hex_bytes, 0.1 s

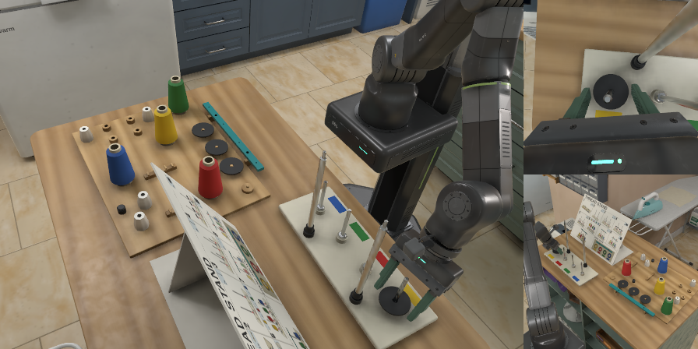R 279 722 395, -33 91 -25, -61 0 79, 68. Base. Camera 764, 3 72 70, 100 -4 0

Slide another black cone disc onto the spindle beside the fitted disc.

8048037E9800800800616800800800
